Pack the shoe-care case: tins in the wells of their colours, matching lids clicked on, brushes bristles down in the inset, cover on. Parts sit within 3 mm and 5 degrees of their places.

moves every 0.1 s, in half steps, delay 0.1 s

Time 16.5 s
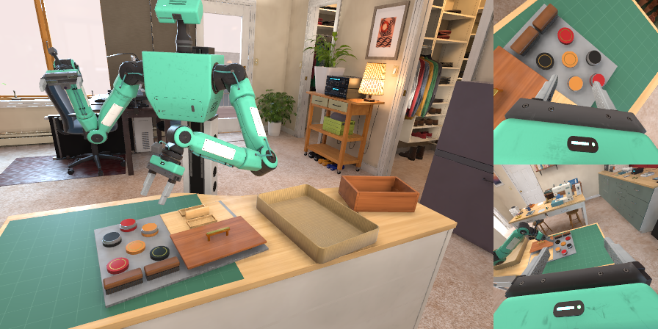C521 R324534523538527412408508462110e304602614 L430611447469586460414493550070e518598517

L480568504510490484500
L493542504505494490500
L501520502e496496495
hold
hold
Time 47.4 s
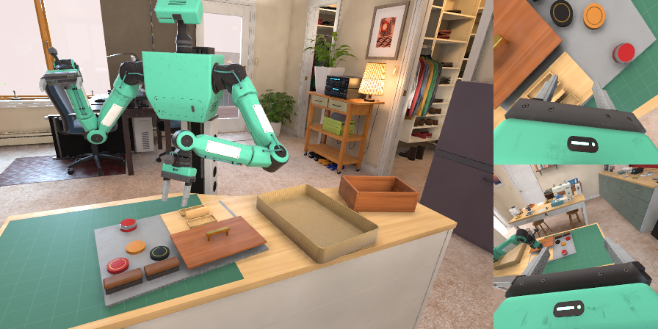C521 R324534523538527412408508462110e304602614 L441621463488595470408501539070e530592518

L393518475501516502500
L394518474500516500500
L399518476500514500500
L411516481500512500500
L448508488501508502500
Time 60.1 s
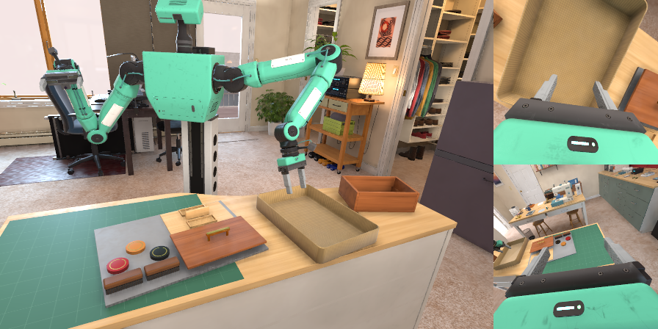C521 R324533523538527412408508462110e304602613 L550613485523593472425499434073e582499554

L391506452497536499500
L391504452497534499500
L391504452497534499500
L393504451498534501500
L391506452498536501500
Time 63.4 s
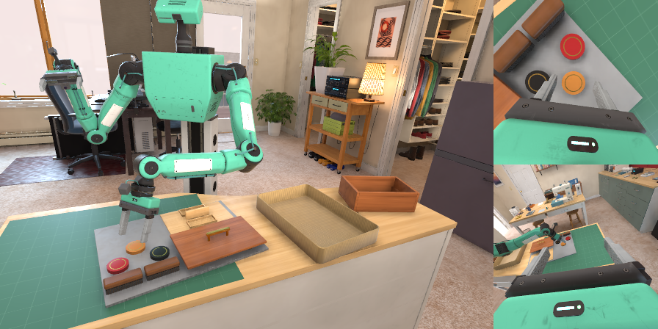C521 R324534523538527412408508462110e304602614 L422631426485592464408501540073e504587501

hold
hold
L503510501
L504522501
L504534501
L503534501
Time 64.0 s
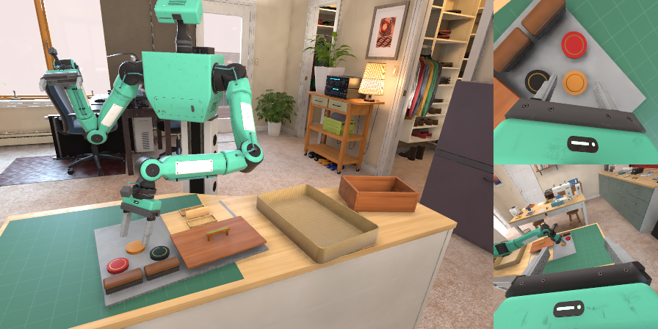C521 R324534523538527412408508462110e304602614 L423634427485592465408501540073e504587502

L503528503
L503518501
L503508501
hold
hold
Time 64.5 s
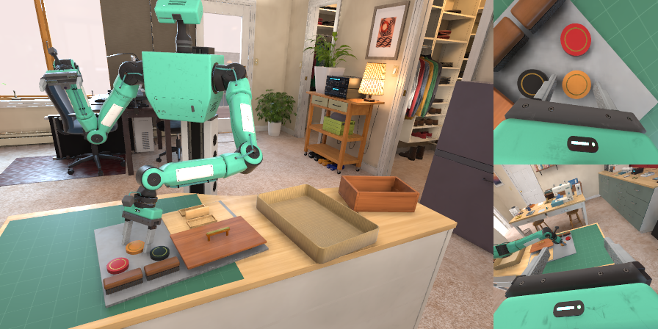C521 R324534523538527412408508462110e304602614 L423640427485592465408501540073e504589503

L500498500500500500472
hold
hold
L503498501
hold
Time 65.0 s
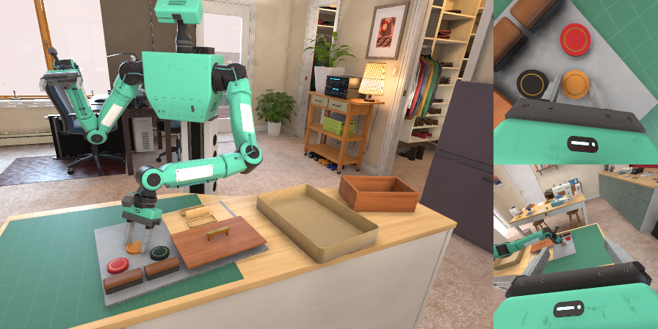C521 R324534523538527412408508462110e304602614 L423640426485592465408501540055e503589503

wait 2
L505480503
L513460506500498500500
L542446518500490500500
L573450530500482500500
L597462539500478500500
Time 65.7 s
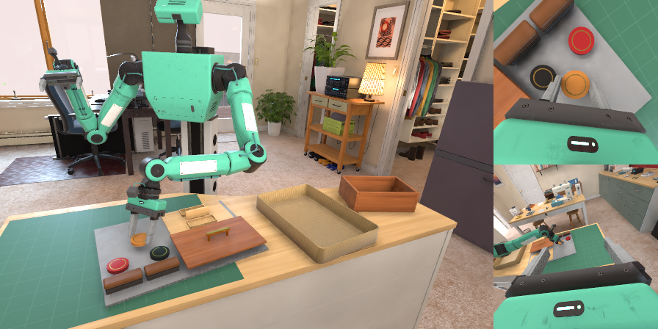C521 R324534523538527412408508462110e304602614 L428633429487592464407501536055e508588503

L607474543500476500500
L610484546500474500500
L612484545500472500500
L612484545502472499500
L612482545502474499500
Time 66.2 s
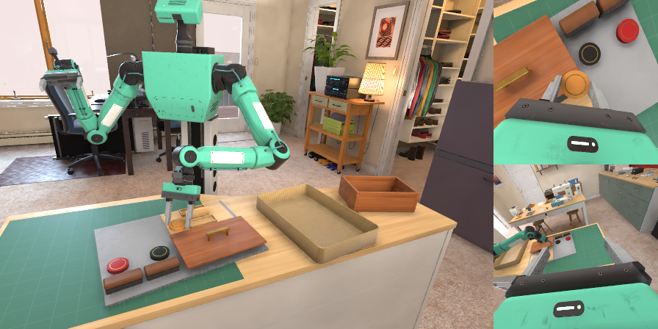C521 R324534523538527412408508462110e304602614 L455626440496592461401501514055e530587513

L612484545500474500500
L612484545500472500500
L612484545500472500500
L610482546500474500500
L608484546500474500500
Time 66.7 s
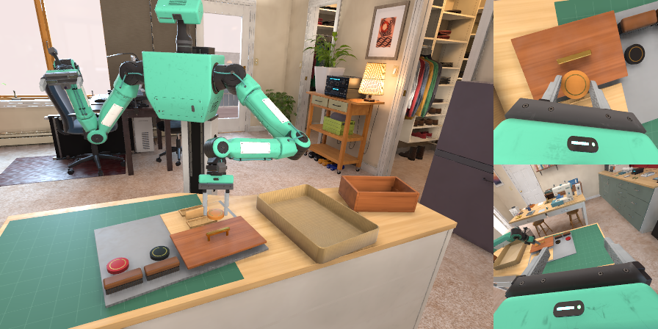C521 R324534523538527412408508462110e304602613 L484622452505592461401501490055e553581527

L610484546502472499500
L610484546502474499500
L610482546499474498500
L611482548499474498500
L611484548500472500500
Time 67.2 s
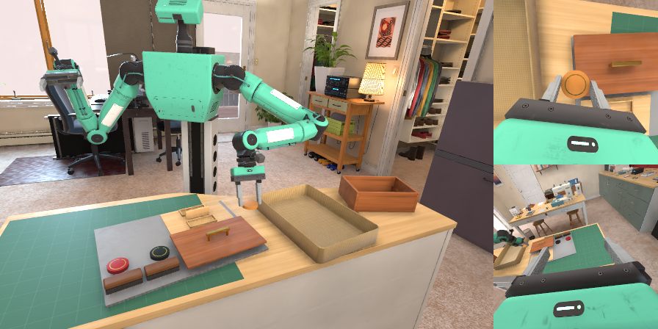C521 R324533523538527412408508462110e304602613 L512617463514592463406501467055e573565543

L609484548502472499500
L606482547502474499500
L606482547500474500500
L606482547500474500500
L607482549500474500500
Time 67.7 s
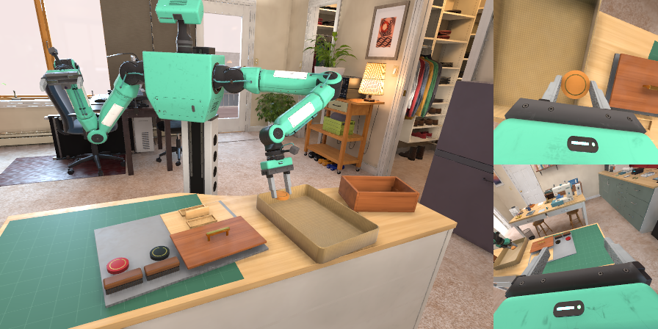C521 R325533523538527412408507462110e304602613 L540613476523592467416501445055e585524552

L609480548500474500500
L609484548502474499500
L609488548502476499500
L609492548500478500500
L609496548500478500500
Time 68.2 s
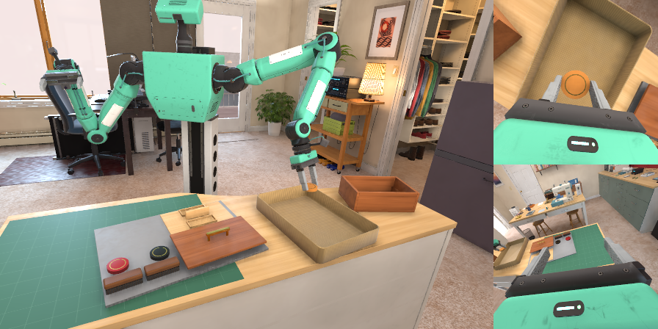C521 R324533523538527412408508462110e304602613 L568610488529592473431501428055e579488554

L607502549500480500500
L609506548499482498500e489474506
L606506547499484498500
L607506549502484499500
L606508547502486499500
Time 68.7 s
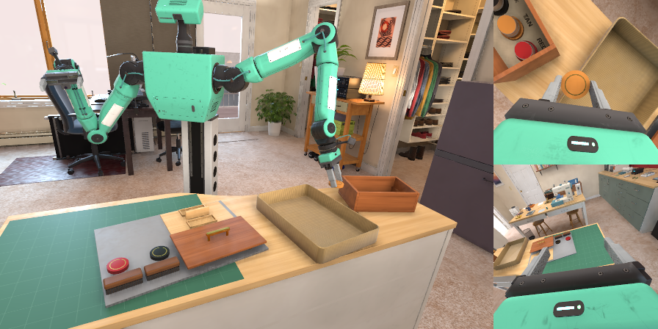C521 R325533523538527412408508462110e304602613 L596610500533591477444500417055e575479557

L609508548500484500500e497500484
L607508549499484498500e496504474
L602506548499484498500e490506457
L580506539500488500500e490508457
L558502527500490500500e490508457
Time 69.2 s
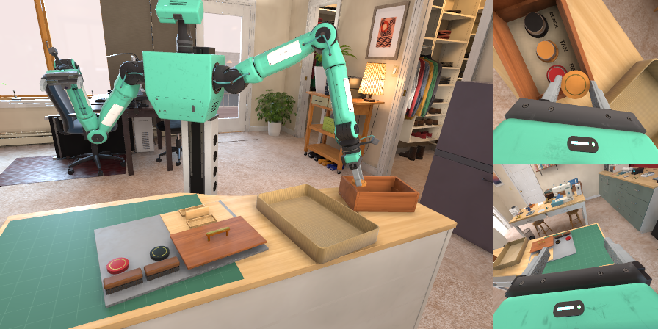C521 R325533523538527412408507462110e304602613 L623613512536592482455500410055e574479552

L547498520499492498500e504512492
L544498517499494498500
L545502521500494500500
L562504528500492500500
L572504533500490500500
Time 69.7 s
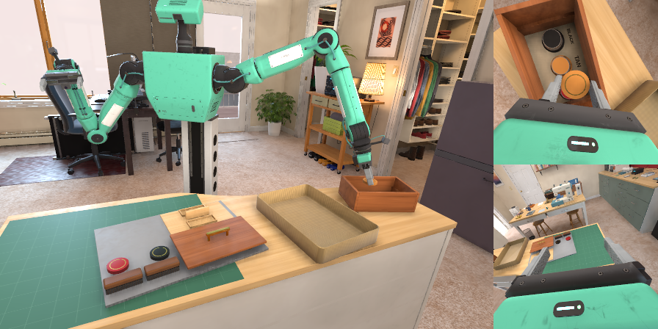C521 R325533523538527412408508462110e304602613 L635613517537591484461500408055e577484555

L559504525500492500500
L537500517499494498500
L516498510
L504496505
hold
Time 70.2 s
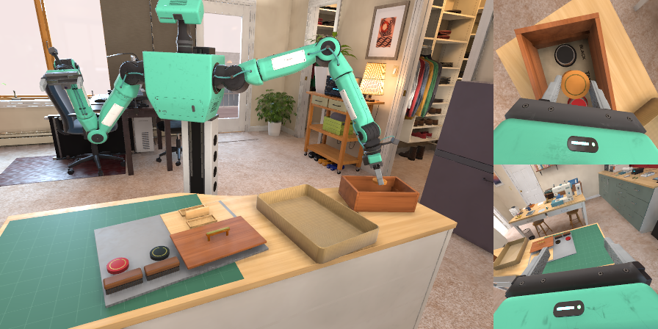C521 R325533523538527412408507462110e304602613 L647615522539591487467500406055e582491564

hold
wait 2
L496496501
hold
L497496503
hold
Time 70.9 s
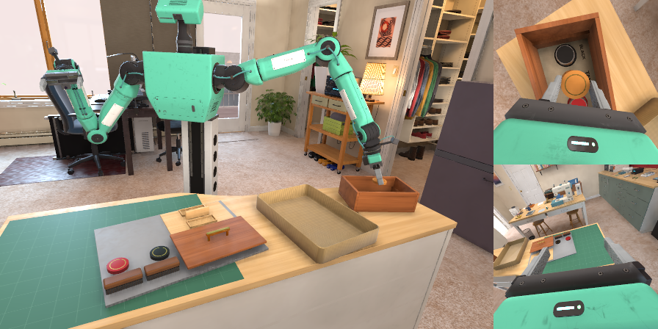C521 R325533523538527412408507462110e304602613 L647615522539591487467500406055e582491564

hold
L499498503
L500512506503500501500
L499530511
L499554509502498499500
L499566504
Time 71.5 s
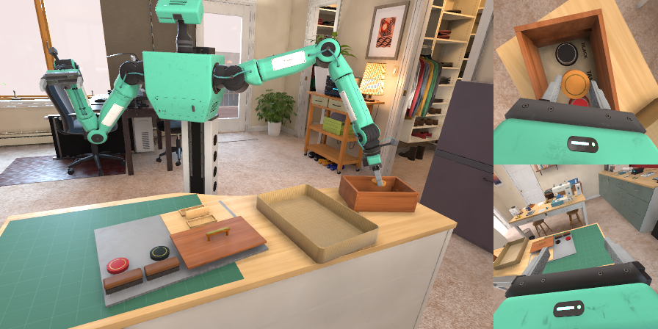C521 R325533523538527412408508462110e304602613 L647618523538592488467501406055e582493563

L499562503
L501544502
L499526503
L499516503
L499510503
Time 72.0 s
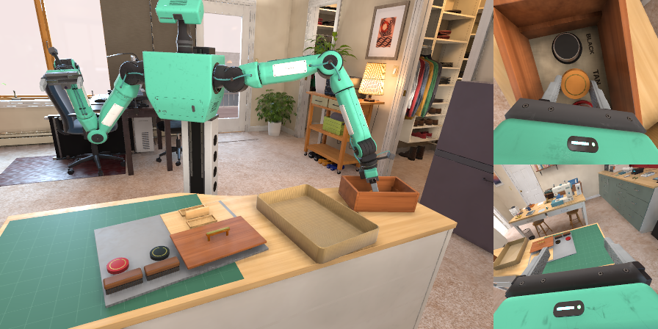C521 R325533523538527412408507462110e304602613 L647631523539592488468502405055e584503558

L498506501500500500510
L499502503500500500509
hold
hold
hold
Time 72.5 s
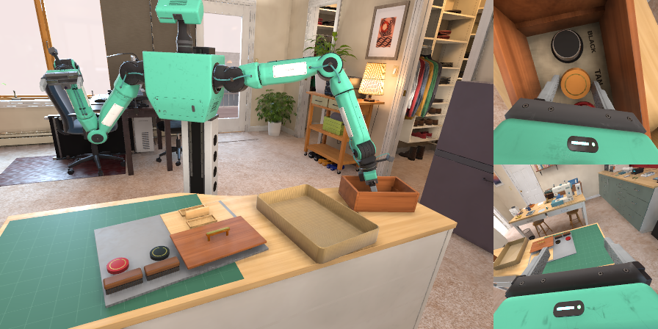C521 R325533523538527412408507462110e304602613 L647634524539592489468502405065e584505557

hold
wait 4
L498478501
L500462500
L503466501
L504486499500500500460
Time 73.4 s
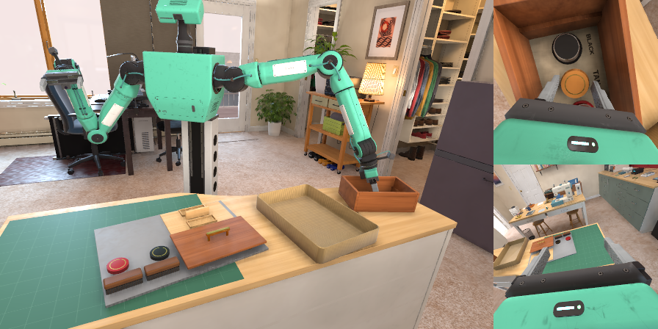C521 R325533523538527412408507462110e304602613 L647630523539591488468502405064e584502558

hold
L502502499
L501502502
L499504503
L501512502
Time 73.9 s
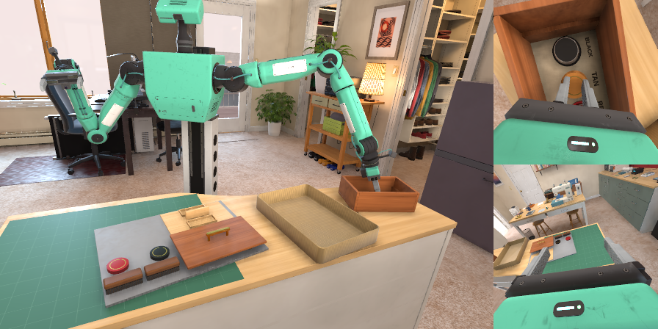C521 R325533523538527412408507462110e304602613 L648629523539592489468502405024e584502559

L500520500
L502526499
L504532501
L504534501
hold
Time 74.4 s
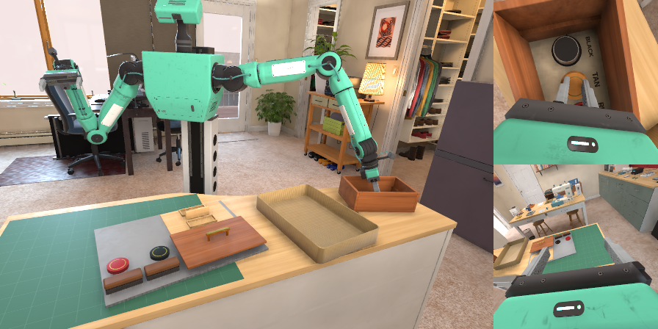C521 R323534523538527412408508462110e304602613 L648631523540591488468502405024e584505558

hold
L501508502
L497482503
L497462503
L494444500500502500500
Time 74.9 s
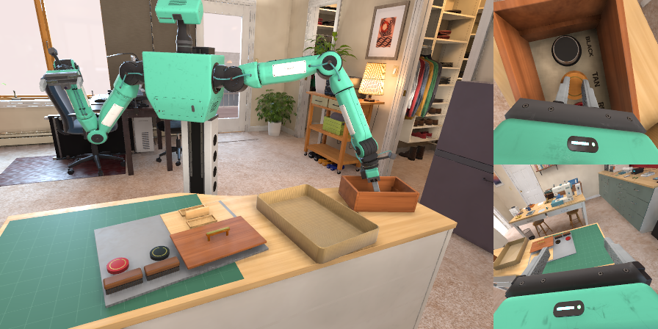C521 R325534523538527412408507462110e304602613 L648630523539592488468502405024e584503558

L475428494500506500500e487440517
L456416483500510500540e479424513
L433432470500516500540e471424489
L412458458500520500534e465436459
L398482452501522502500e468452454
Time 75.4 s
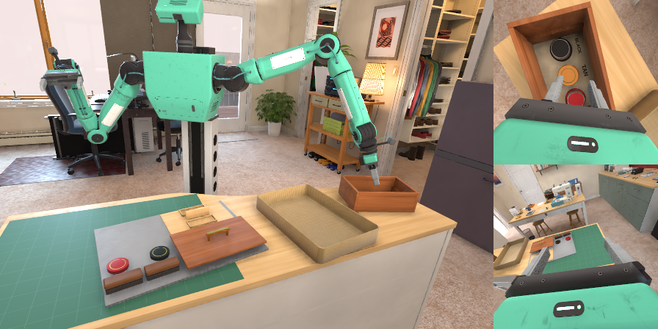C521 R325533523538527412408507462110e304602613 L640613519538591486461502408060e579487560

L391492450501524502500e485474494
L391494450498526501500e504492530
L392492447498526501500
L394492449498524501500
L394496449500524500500
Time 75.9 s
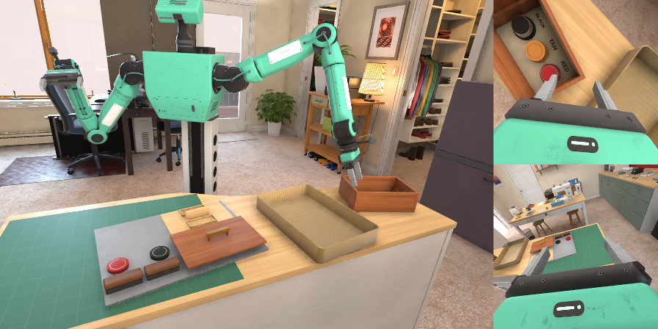C521 R325533523538527412408507462110e304602613 L614611506534592478442502418073e576480559

L394496449500526500500
L397494450500526500500e504514494
L395494451499524503500e504518488
L395494451499524503500e508526485
L395494451500524500500e512534485
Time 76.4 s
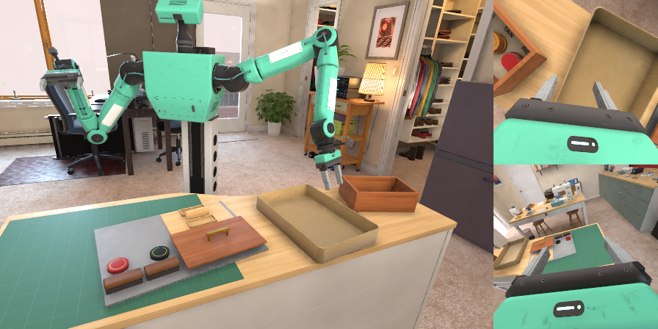C521 R325533523538527412408508462110e304602613 L586610491528592472426502433073e578484560

L395494451500524500500e513542483
L393494451498524501500e515552480
L395494451498524501500
L395494451500526500500
L395494451501526502500
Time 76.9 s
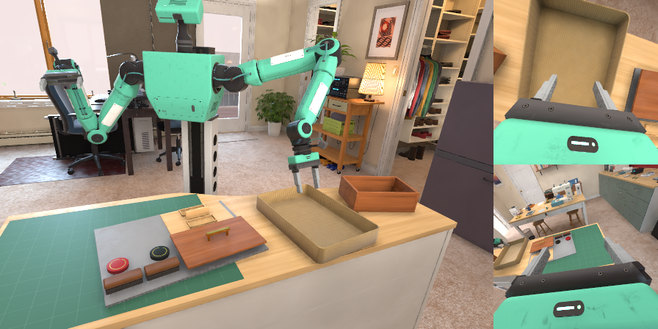C521 R324533523538527412408508462110e305602614 L559609478521592466413502450073e582495555

L395494451499524503500
L395494451498524501500
L395492451498524501500
L397492450498524501500
L395494451498524501500
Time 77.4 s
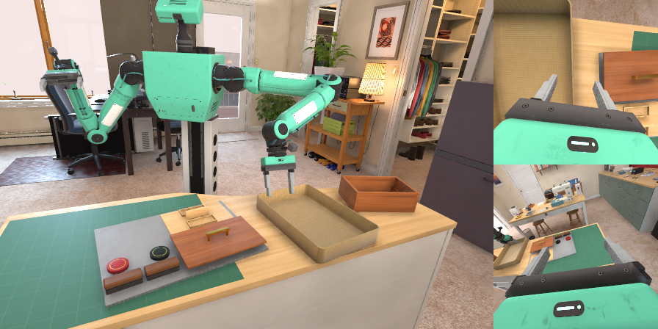C521 R325533523538527412408508462110e305602614 L532608464513592463404502471073e584531551

L393494449498524501500
L391494450498524501500
L393494451499524498500
L394492453499526498500
L394492453498524501500
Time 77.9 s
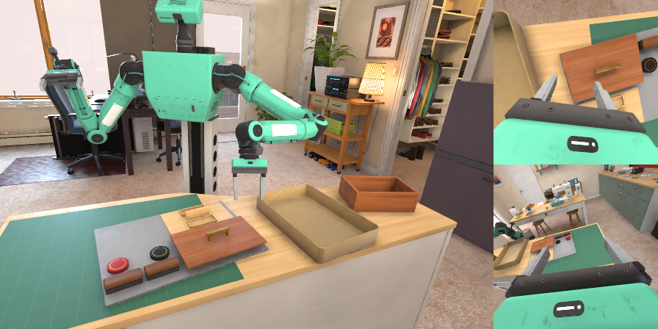C521 R324533523538527412408507462110e305602614 L505607451504592461400501492073e569566536

L396494452498524501500
L394494453500524500500
L393494451500524500500
L396494452499524503500
L396494454499524503500
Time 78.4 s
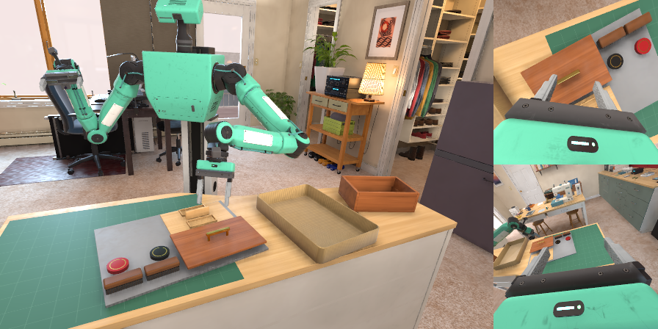C521 R324534523538527412408508462110e305602614 L477606437496592462401502514073e547577517

L396494452498526501500
L398504454498526501500
L401522457498526501500
L419552466500526500500
L443578475500524500500
